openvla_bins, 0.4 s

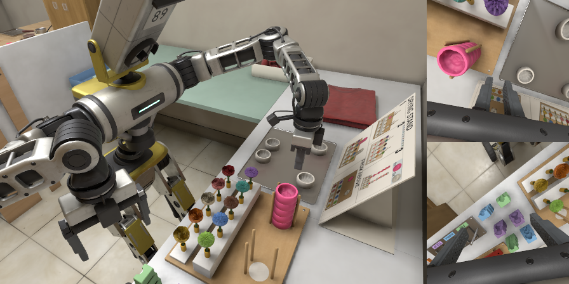R -181 172 520, 4 80 60, 80 -39 46, 110. L 237 55 772, 4 80 59, 40 -56 73, 20. Base. Camera 1489, -4 -80 -60

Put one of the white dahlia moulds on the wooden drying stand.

128 128 128 128 128 128 255 161 130 194 127 102 108 45 128 128 128
